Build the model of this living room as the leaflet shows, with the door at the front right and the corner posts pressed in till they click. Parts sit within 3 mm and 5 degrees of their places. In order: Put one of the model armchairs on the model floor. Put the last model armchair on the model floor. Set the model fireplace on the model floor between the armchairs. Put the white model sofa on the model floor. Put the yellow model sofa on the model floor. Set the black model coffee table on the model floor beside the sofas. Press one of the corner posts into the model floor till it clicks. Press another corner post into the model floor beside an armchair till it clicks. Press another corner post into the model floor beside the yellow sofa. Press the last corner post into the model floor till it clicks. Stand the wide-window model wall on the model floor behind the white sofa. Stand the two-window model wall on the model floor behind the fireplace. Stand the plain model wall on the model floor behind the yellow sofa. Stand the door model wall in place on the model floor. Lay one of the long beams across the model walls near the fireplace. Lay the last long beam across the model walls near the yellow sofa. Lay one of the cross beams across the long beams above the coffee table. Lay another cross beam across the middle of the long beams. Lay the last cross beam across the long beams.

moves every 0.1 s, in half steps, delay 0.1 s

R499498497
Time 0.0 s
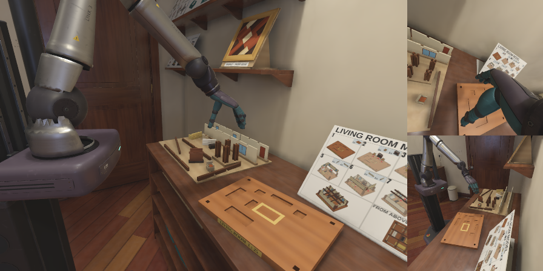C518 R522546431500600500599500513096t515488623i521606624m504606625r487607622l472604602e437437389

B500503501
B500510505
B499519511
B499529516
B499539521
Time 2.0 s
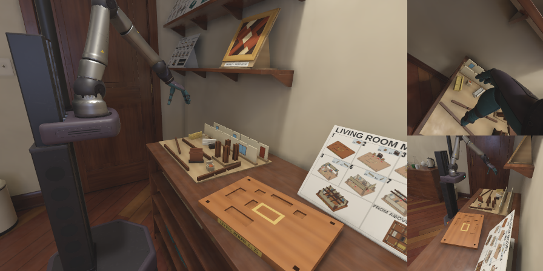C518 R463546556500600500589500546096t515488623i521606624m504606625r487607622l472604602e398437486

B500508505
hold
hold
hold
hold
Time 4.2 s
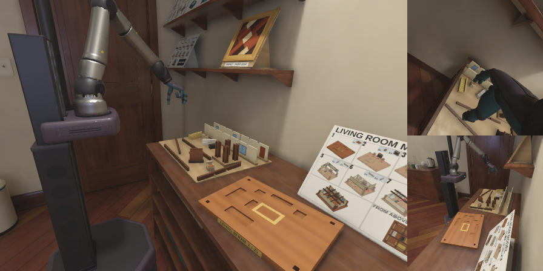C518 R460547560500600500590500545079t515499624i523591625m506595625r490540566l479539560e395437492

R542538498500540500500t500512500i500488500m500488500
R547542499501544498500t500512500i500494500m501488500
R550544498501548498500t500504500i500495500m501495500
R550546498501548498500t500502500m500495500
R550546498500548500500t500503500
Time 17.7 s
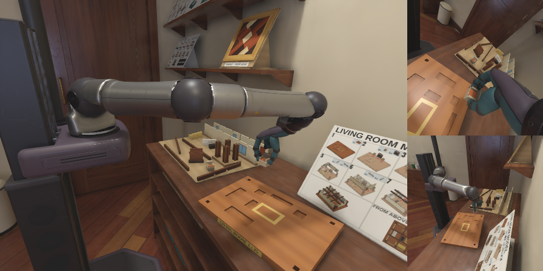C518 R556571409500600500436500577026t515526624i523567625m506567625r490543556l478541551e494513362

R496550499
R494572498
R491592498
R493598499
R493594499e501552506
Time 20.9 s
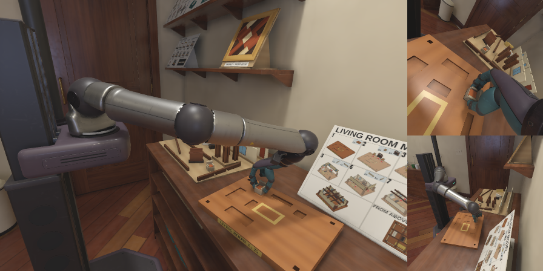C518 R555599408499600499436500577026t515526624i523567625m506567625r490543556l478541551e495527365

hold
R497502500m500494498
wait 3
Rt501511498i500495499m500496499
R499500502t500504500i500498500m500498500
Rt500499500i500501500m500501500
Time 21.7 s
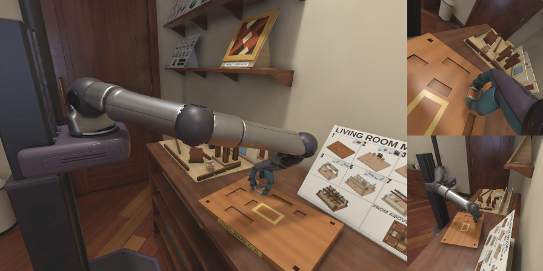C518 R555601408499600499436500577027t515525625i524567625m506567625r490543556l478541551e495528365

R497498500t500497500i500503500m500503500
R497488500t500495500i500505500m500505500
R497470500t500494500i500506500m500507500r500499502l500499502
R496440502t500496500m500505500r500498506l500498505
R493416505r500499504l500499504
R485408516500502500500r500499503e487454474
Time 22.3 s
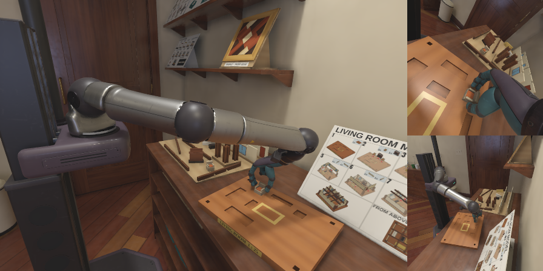C518 R555596409498600499436500577041t515519625i524574625m506575625r490541560l478540555e495526364

R472416529500506500500r500500502l501500502
R451440553500510500500
R432464574501514498500r500500502
R416482591501518498500r500500502l500500502
R405490601503520500500r500500502e472486458
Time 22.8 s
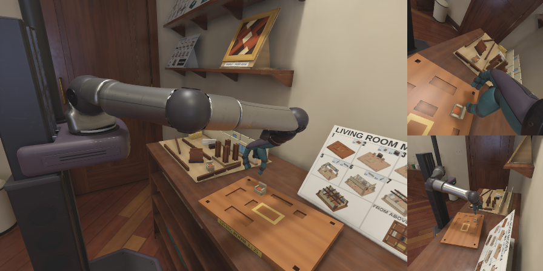C518 R548583417499600499440500580041t515518625i524574625m506575625r490541563l479540557e492518358

R399492606503520500500r500500502e479486468
R398492608503520500500l500500501e485486478
R398492608501522498500r500499501e491482488
R399492609501522498500e497478498
R402494606503520500500e500476503
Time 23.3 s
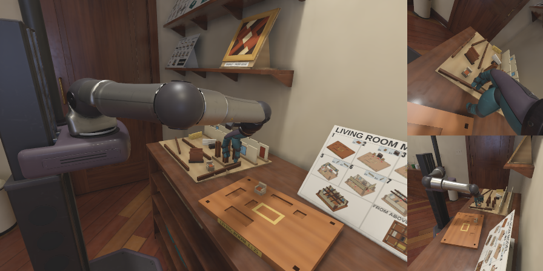C518 R530581436500600499451500587041t515518625i524574625m506575625r490541565l478540559e487514351

R407494600503518500500e506472512
R418498585503516500500e509478517
R432504571503514500500e509480517
R454510548500510500500e509490515
R475514526
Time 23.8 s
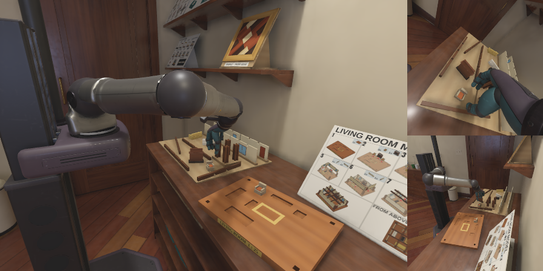C518 R512581455500600500463500593041t515518625i524574625m506575625r490540566l478540559e488509353

R489512511
R495508503
hold
R497502500
hold
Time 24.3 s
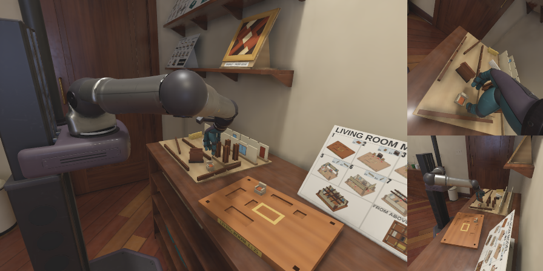C518 R510583458500600500464500593041t515518625i524574625m506575625r490540566l478540559e489509355

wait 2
R500510497501504498500
R500524497501506498500
R501552496501508498500
R501574498500508500500
R501586498e508550506
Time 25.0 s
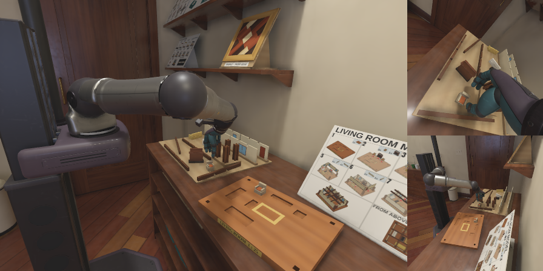C518 R510587457500600500467500594041t515518625i524574625m506575625r490540566l478540559e489510355

R498582499500504500500t500505500i500495500m500495500
R498566499
R498546499t500505500i500495500m500495500
R497526500t500505500i500495500m500495500
Rt500504500i500495500m500495500
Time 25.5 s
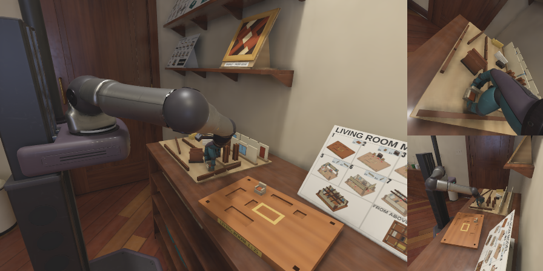C518 R511602457500600500469500595032t515523625i524570625m506570625r490540566l478540559e491518356

Rt500502500i500495500m500495500
Rt500504499i500498499m500499499
Rt501510497i499497498m500497498r500501498l501500498
R500498497t501516496i499494498m500495497r500500497
R500488500m500494498r500500497l501501497
R501472498r500500497
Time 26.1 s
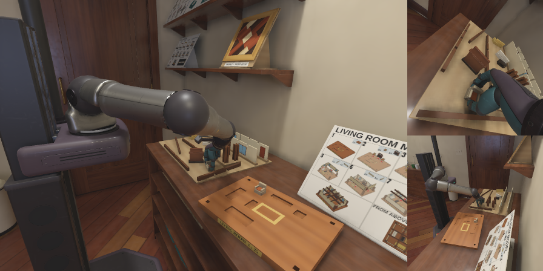C518 R511603457500600500469500595027t515525624i524567625m506568625r490540565l479540558e491519356

R507444491500504500500t501513497i499493498m499493498r500500497l500500498
R517424478500510500500r500500497l500500498
R535418456500520500500e469452458
R553426435500528500500r500501497l500501498e461462449
R571444416500536500500
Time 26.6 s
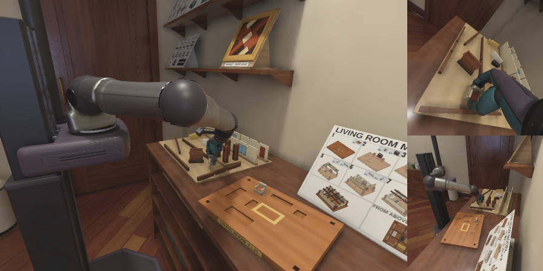C518 R513595455500600500472500596026t515526624i524567625m506567625r490540560l479540555e489512353

R581462403500542500500
R587480396500544500500r500501498l500501498
R591492391500546500500
R592496389500548500500e462498460
R592498389500548500500r499501499l500500499e468500467
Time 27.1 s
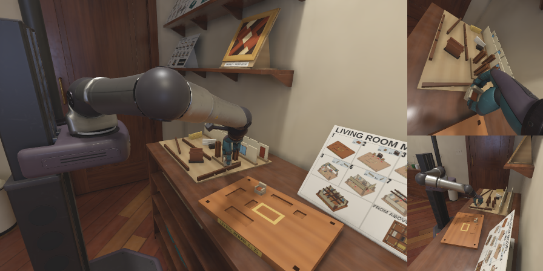C518 R527586439500600500498500600026t515526624i524567625m506567625r490541557l478542552e480508343

R594498390500548500500e473500473
R594500390500548500500e478498480
R592500389498548499500e482500484
R591498391498548499500
R592498389498548499500
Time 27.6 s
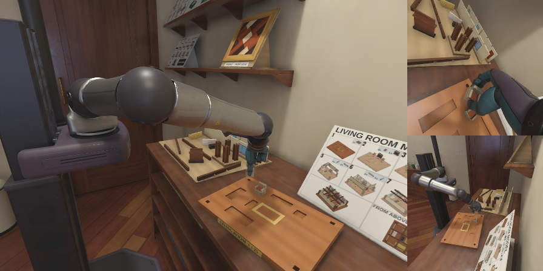C518 R548586415500600501533500594026t515526624i524567625m506567625r490542556l478542551e475508337

R591500391498548499500
R591502394498546499500
R587506396498546499500e508512506
R583516400501544498500
R577526408501540498500
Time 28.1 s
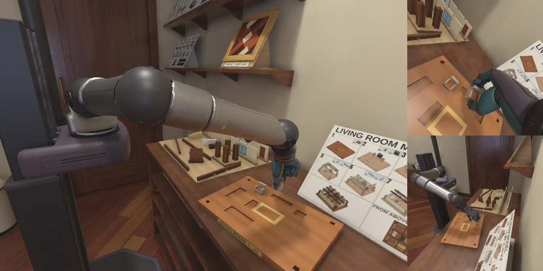C518 R567586394500600500561500579026t515526624i524567625m506567625r490542556l478542551e475508337

R561540426498532499500
R544548448498522499500
R523546470498514499500
R511534486
R502520497
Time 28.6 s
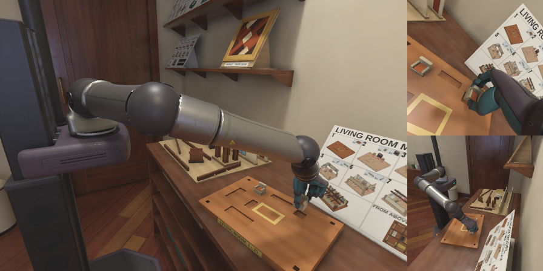C518 R579594380500600500576500565026t515526624i524567625m506567625r490542556l478542551e478515340

hold
R497504500
hold
hold
hold
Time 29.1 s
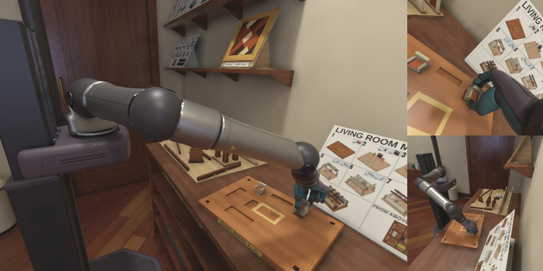C518 R579597379500600500577500564026t515526624i524567625m506567625r490542556l478542551e479516340

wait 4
R496500502501502498500
R496506502
R496512502
R496516502498502499500
R499516502
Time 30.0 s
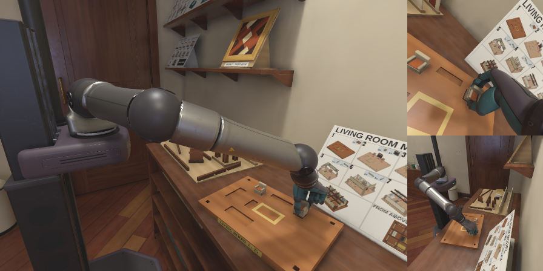C518 R579598379501600500578499563026t515526624i524567625m506567625r490542556l478542551e478517340

R499512502
R499506502500500500500
hold
hold
R497498500
hold
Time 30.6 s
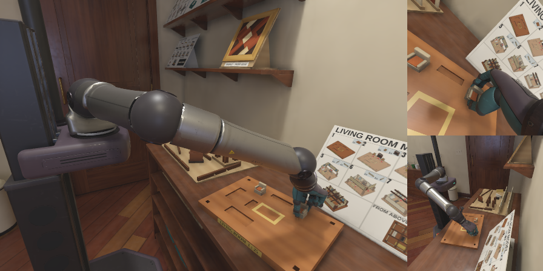C518 R579601379501600500578499562026t515526624i524567625m506567625r490542556l478542551e479518340

Rt501510498i499495499m500495499
Rt500503500i500498500m500498500
R497500500t500499500i500501500m500501500
Rt500497500i500503500m500503500
R497498500t500495500i500505500m500505500
R497486500t500494500i500506500m500506500r500500503l501498502
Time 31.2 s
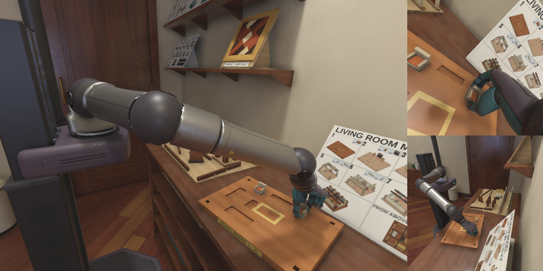C518 R579601379501600500578499562030t515524624i524569625m506569625r490542556l478542551e479518340

R498470503500502500500t500506500i500496500m500495500r500498510l501497509
R487446513500508500500t500507500i500495500m500495500e492452494
R475430529500518500500m500495500e485418493
R459430546500528500500t500505500i500495500m500495500
R445442561500538500500t500503499i500499500m500498499
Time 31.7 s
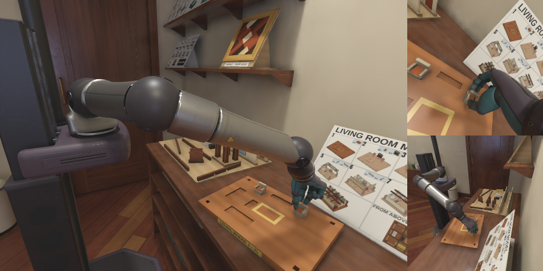C518 R577593382501600500581499558025t515527625i524567625m506568626r490540566l478539560e478512339

R437462570500544500500t501509498i499496499m500495498r500500498l501500498
R432476574500546500500t500502500i500499500m500498500r501500500l501500500
R436486569502544501500t501505499i500496500m500497500r500500499l500500499
R439488561502542501500t500497501i500499501m500500501r500500501l500500501
R444488555502540501500
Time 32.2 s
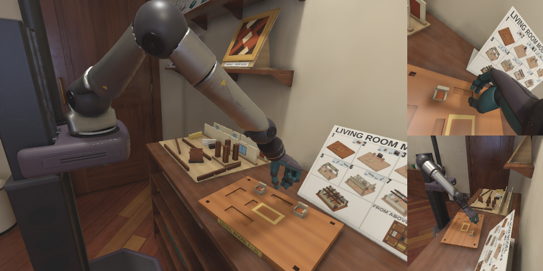C518 R566587395500600499594500533014t515534624i524563625m506562625r490540565l479539559e479479355

R446486552500538500500i500501500
R450484550501538498500
R449484552500540497500
R444484558498544499500
R438484566498548499500
